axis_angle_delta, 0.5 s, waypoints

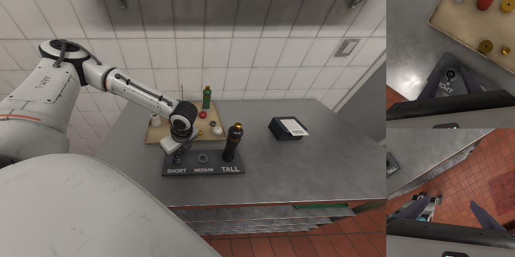R 396 -351 324, 0 0 -100, 0 -100 0, 128. L 358 294 44, 4 25 -97, 98 -18 0, 62. Base. Head 36 43. Camera 137 49 505, 59 43 -68, 59 -81 0

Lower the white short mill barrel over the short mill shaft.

right position: 0.0 0.0 0.0
left position: 7.1 15.8 5.0; rotation: -0.33 0.14 -0.93 26.5; gripper: 6.2
base: 0.0 0.0 0.0
